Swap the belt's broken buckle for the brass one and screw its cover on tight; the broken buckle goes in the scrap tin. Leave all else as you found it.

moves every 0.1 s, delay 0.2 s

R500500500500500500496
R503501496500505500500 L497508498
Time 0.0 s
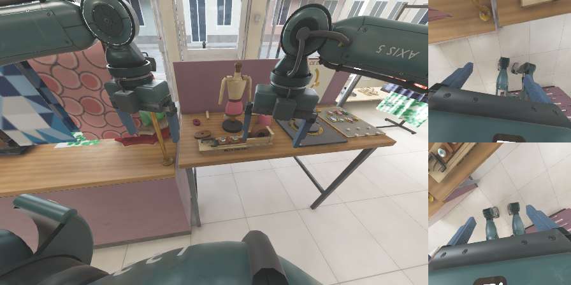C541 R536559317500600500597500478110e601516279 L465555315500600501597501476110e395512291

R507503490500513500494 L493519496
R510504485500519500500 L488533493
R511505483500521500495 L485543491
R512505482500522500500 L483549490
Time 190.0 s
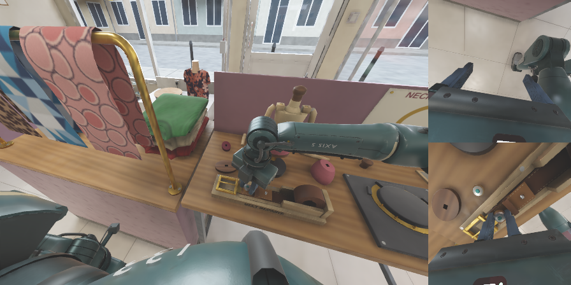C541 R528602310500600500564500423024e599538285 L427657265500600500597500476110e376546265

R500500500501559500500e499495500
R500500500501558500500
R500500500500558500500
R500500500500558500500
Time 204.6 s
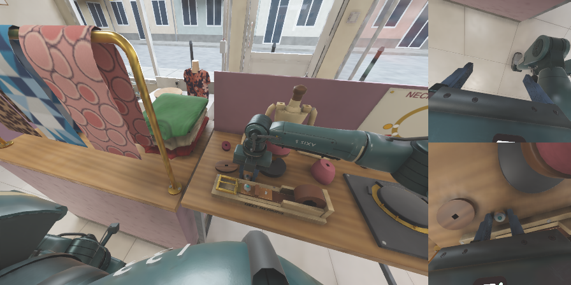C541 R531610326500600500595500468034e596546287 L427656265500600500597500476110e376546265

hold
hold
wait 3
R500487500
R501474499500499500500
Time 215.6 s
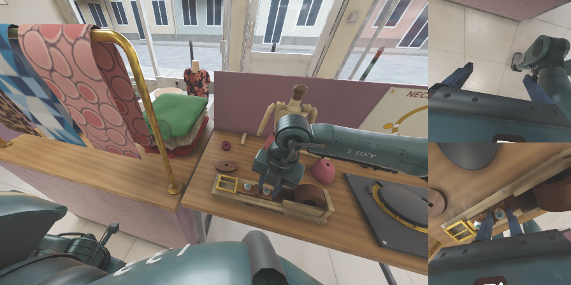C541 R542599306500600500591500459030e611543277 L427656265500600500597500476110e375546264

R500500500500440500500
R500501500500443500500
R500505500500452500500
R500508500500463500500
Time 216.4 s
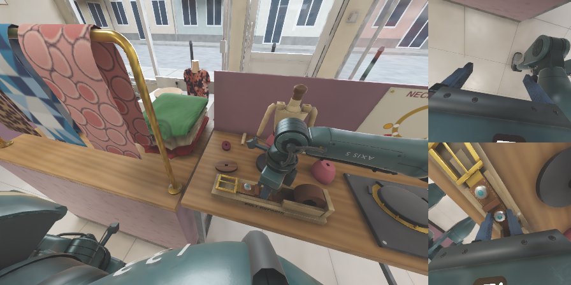C541 R542601306500600500556500583030e611543277 L427656265500600500597500476110e375546264

hold
R500500500500500500469
hold
hold
hold
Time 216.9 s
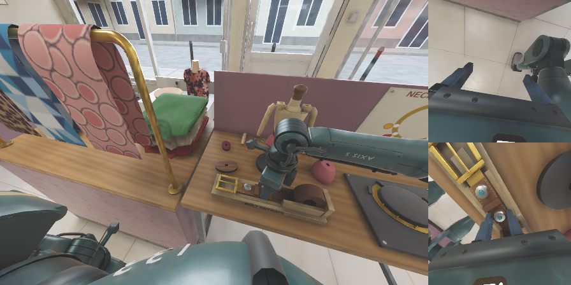C541 R542601306500600500555500584028e611543277 L427656265500600500597500476110e375546264

R500500500500503500500
R500500500500516500500
R500500500500531500500
R500500500500544500500
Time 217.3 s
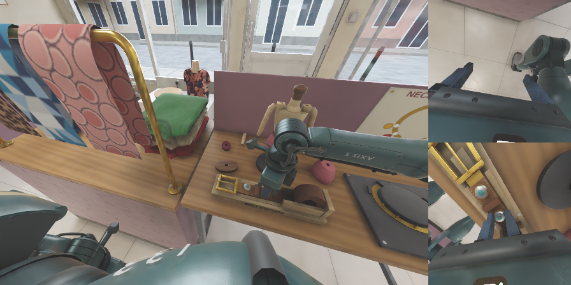C541 R542601306500600500556500583024e611543277 L427656265500600500597500476110e375546264

R500500500500552500500
R500500500500558500500
R500500500500559500500e500499500
R500500500500559500500
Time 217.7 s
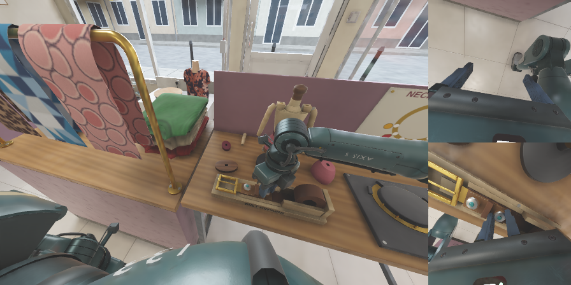C541 R542601306500600500592500538023e611544277 L427656265500600500597500476110e375546264

R500500500500556500500
R500500500500543499500
R500500500500529499500
R500500500500521500500
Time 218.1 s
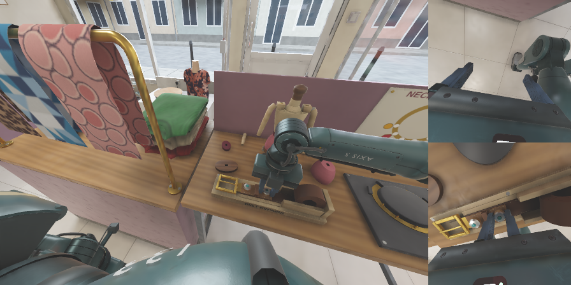C541 R542601306500600500591500458023e612545277 L427656265500600500597500476110e375546264

R500500500500520500500
R500500500500519500500
R500500500500522500500
R500500499500535500500
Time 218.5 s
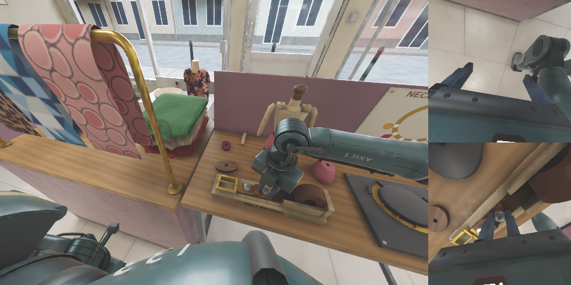C541 R542601306500600500569500428023e611545277 L427656265500600500597500476110e375546264

R500500499500549499500
R500500500500556499500
R500500500500558500500e500500500
R500500500500558500500
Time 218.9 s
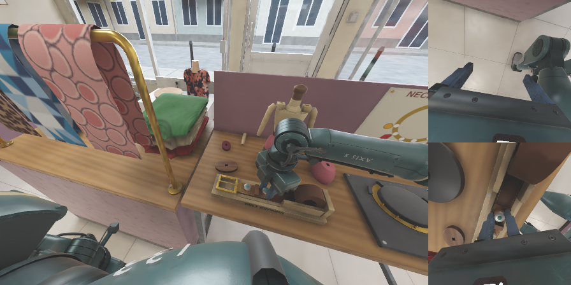C541 R542601306500600500526500404024e611546277 L427656265500600500597500476110e375546264

R500500500500558500500
R500500500500558500500
R500500500500558499500
R500500500500558499500
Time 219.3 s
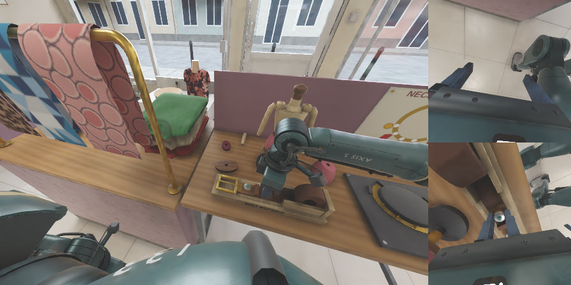C541 R542601306500600500446499416024e611546276 L427656265500600500597500476110e375546264

R500500500500558499500
R500500500501559499500
R500500500501557499500e500500500
R500500500500543499500
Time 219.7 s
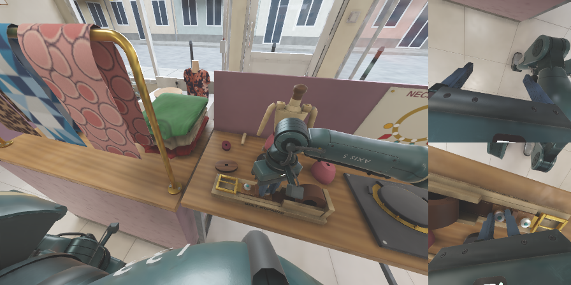C541 R542601306500600499401500484023e611548276 L426656265500600500597500476110e375546264

R500500500500528500500
R500500499500521500500
R500500499500520500500
R500500499500520500500
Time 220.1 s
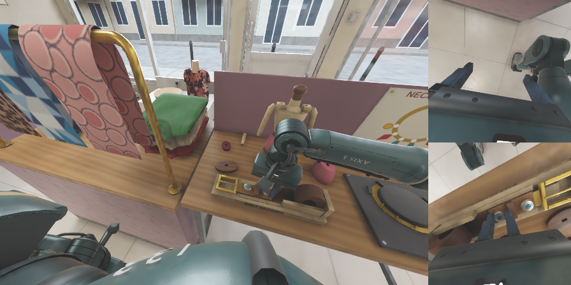C541 R542601306500600500411500545023e611549276 L426656265500600500597500476110e375546265

R500500500500522500500
R500500500500535500500
R500500500500547500500
R500500500500543500500
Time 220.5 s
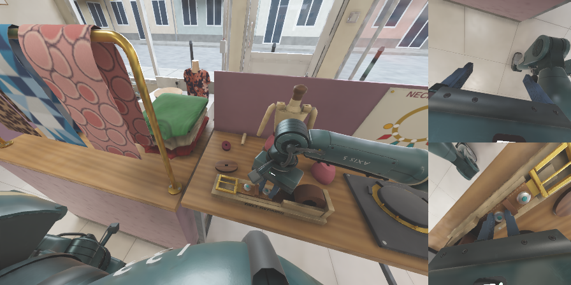C541 R542601306500600500428500570023e611550276 L427656265500600500597500476110e375546265

R500500500500531500510
R500500500500517500507
R500500500500506500500
hold
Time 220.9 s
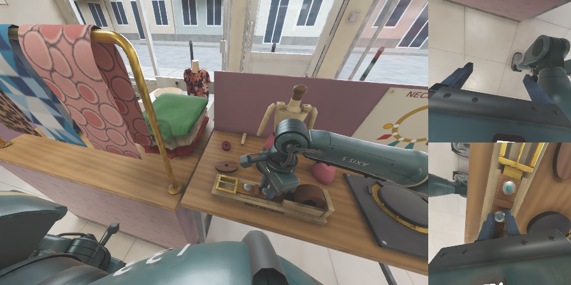C541 R542601306500600500478500598027e611551276 L427656265500600500597500476110e375546265

R500499500500499500500
R500495500500493500500
R500491500500484500500
R500493500500467500500e499490502
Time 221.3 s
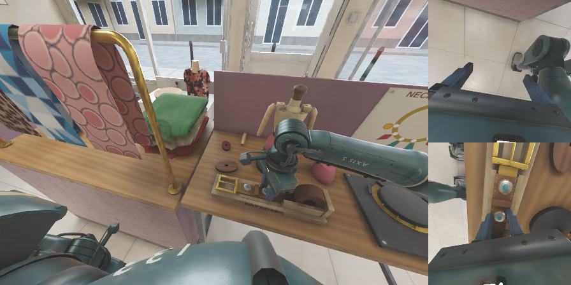C541 R542601306500600500483500599031e611551276 L427656265500600500597500476110e375546265

R500497500500451500500
R500499500500443500500
R500500500500440500500
R500500500500440500500
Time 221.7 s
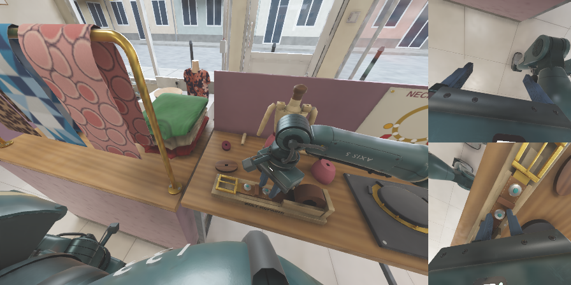C541 R542598306500600500442500582031e611548276 L427656265500600500597500476110e375546264

R500500500500440500500
R500500500500441500500
R500500500500441500500
R500500500500441500500
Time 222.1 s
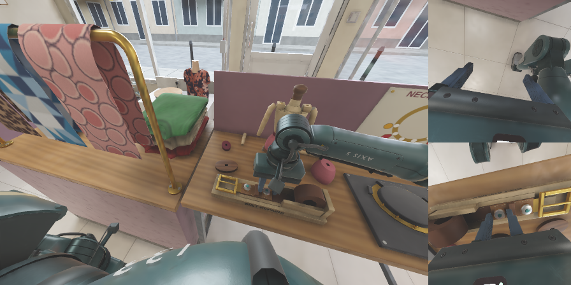C541 R542599306500600500400500509031e611547276 L427656265500600500597500476110e375546264

R500500500499441500500
R500500500499441500500
R500500500500441500500
R500500500500441501500e500495500
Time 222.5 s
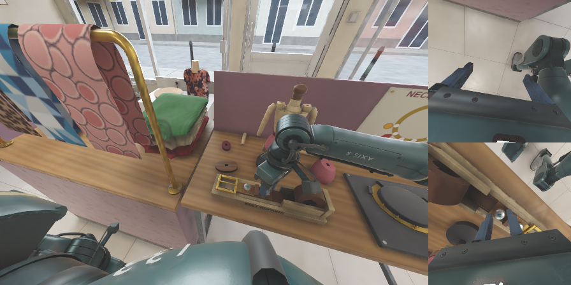C541 R542598306500600500421500439031e611547277 L427656265500600500597500476110e375546264

R500500500500441500500
R500500500500442500500
R500500500500441500500
R500500500499441500500
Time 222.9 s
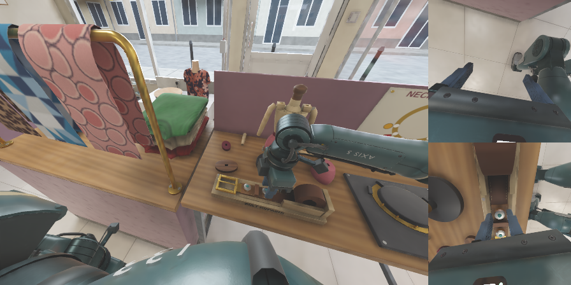C541 R542599306500600500495500400031e611545277 L427656265500600500597500476110e375546264

R500500500499440500500
R500500500500441500500
R501500500500440500500
R500500500500440500500
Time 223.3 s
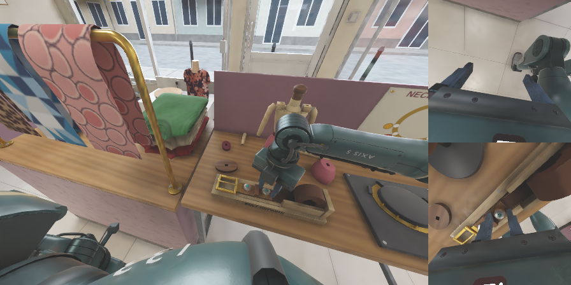C541 R542599306500600500579500439031e611545277 L427656265500600500597500476110e375546264

R500500500499442500500
R500500500499441500500e499496501
R500501500500442500500
R500505500500451501500
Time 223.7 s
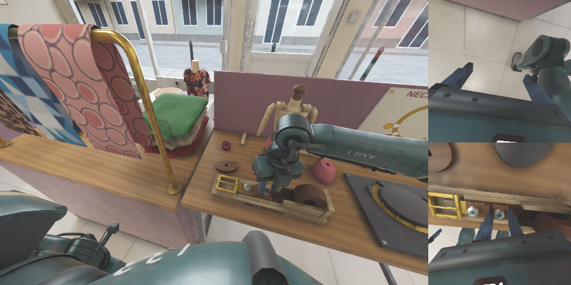C541 R542599306500600500599500511031e611545277 L427656265500600500597500476110e375546264

R500509500500463500500
R500508500500479500500
hold
hold
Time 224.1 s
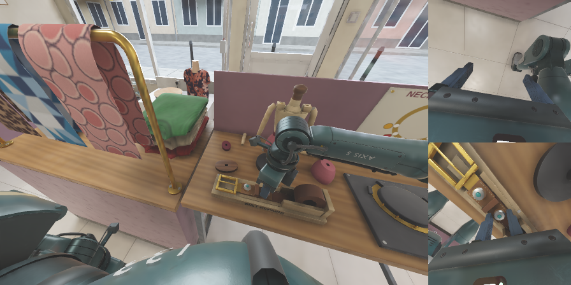C541 R542600306500600500561500579031e611545277 L426656265500600500597500476110e375546264

hold
R500500500500500500469
hold
hold
hold
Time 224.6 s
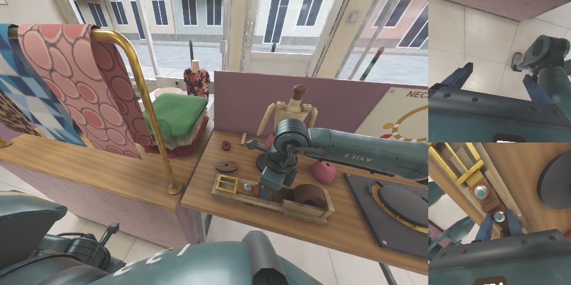C541 R542601306500600500555500583031e611545277 L427656265500600500597500476110e375546264

R500500500500508500500
R500500500500523500500
R500500500500538500500
R500500500500550500500
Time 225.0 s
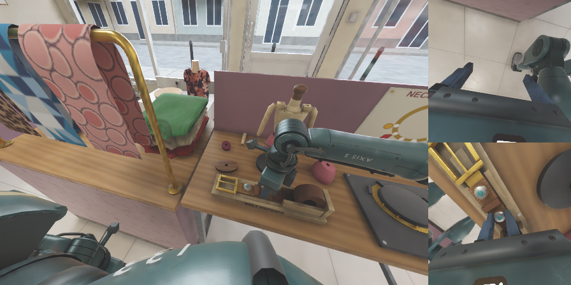C541 R542601306500600500558500581024e611545277 L427656265500600500597500476110e375546264

R500500500500556500500
R500500500500558500500e500499500
R500500500500558500500
R500500500500558499500
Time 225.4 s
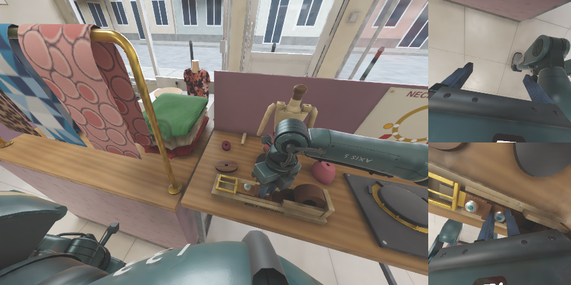C541 R542601306500600500596500528024e611546276 L427656265500600500597500476110e375546264

R500500500500550499500
R500500500500535500500
R500500500500524500500
R500500500500520499500
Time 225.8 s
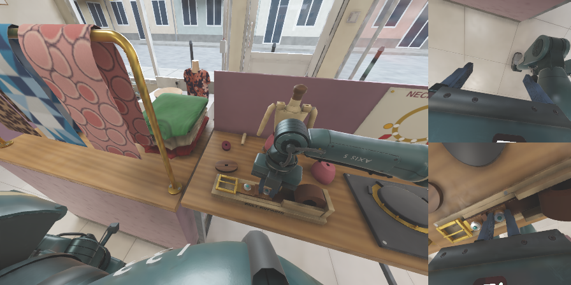C541 R542601306500600500587500451024e611547276 L426656265500600500597500476110e375546264

R500500500500519499500
R500500500500519500500
R500500500500528500500
R501500500500543500500
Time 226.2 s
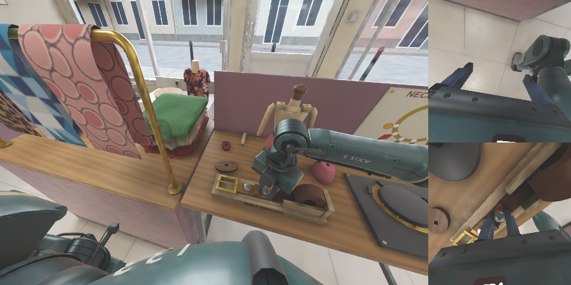C541 R542601306500600500567500426024e611547276 L426656265500600500597500476110e375546264

R501500500500553500500
R500500500500558500500
R500500500500558499500
R500500500500558499500e499500501
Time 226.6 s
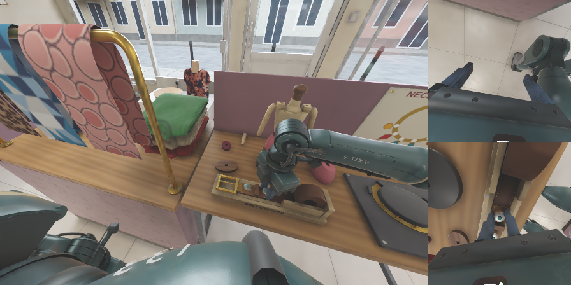C541 R542601306500600500516500401024e612548276 L427656265500600500597500476110e375546264

R500500500500558500500
R500500500501558500500
R500500500501558499500
R500500500500558500500
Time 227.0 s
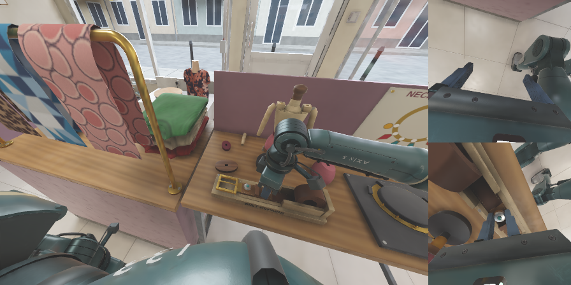C541 R542601306500600500437500423024e611549276 L427656265500600500597500476110e375546264

R500500500500558500500
R500500500500558499500
R499500499500550499500
R499500499500535499500
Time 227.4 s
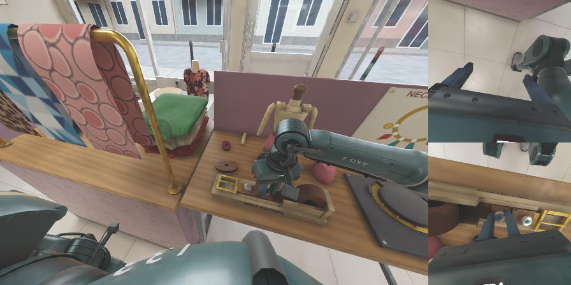C541 R542601306500600500400500495024e611551276 L427656265500600500597500476110e375546264

R500500499500524499500e499499501
R500500499500520500500
R500500500500520500500
R500500500500520500500
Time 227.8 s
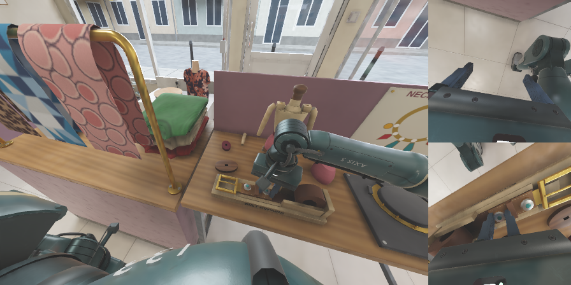C541 R542601306500600500413500549024e611552276 L426656265500600500597500476110e375546264

R500500500500528500500
R500500500500543500500
R500500500500547500500
R500500500500537500500
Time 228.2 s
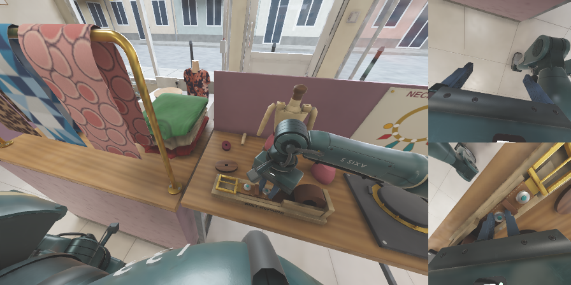C541 R542602306500600500428500570024e611553276 L426656265500600500597500476110e375546264

R500500500500523500510
R500500500500511500507
hold
hold
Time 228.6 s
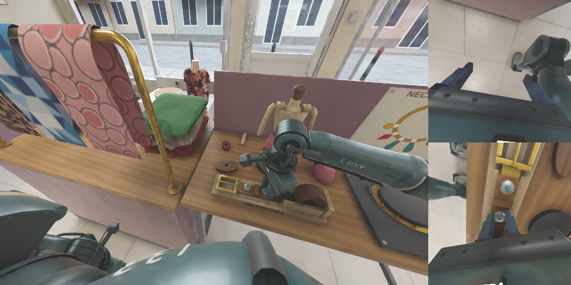C541 R542602306500600500478500598024e611555276 L426656265500600500597500476110e375546264

R500497500500496500500
R500491500500490500500
R500490500500476500500
R500495500500458500500e501491501
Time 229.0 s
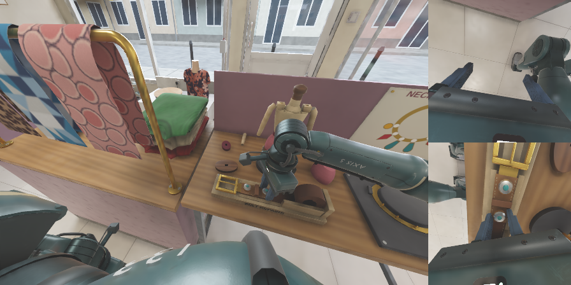C541 R542601306500600500482500598031e611555276 L427656265500600500597500476110e375546264

R500499500500445500500
R500500500500442500500
R500500500500441500500
R500500500500440500500
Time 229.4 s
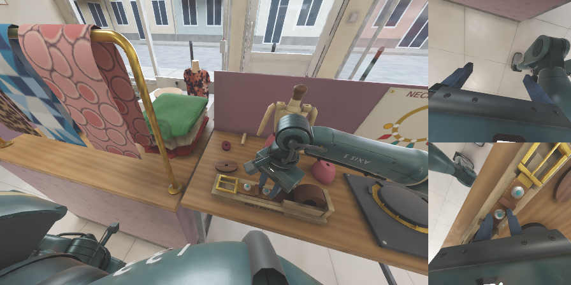C541 R542599306500600500433500575031e611551276 L427656265500600500597500476110e375546264

R500500500500441500500
R500500500499441500500
R500500500499441500500
R500500500500441500500
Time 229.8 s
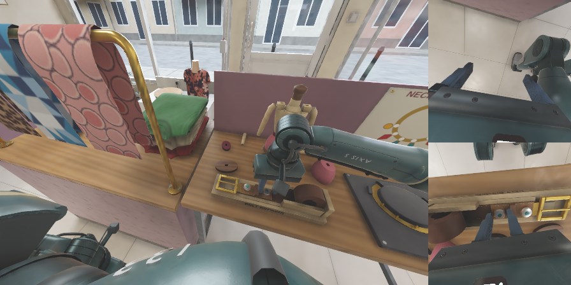C541 R542599306500600500400500498031e611550276 L427656265500600500597500476110e375546264

R500500500500440500500
R500500500500440500500
R500500500500441501500
R500500500499442501500
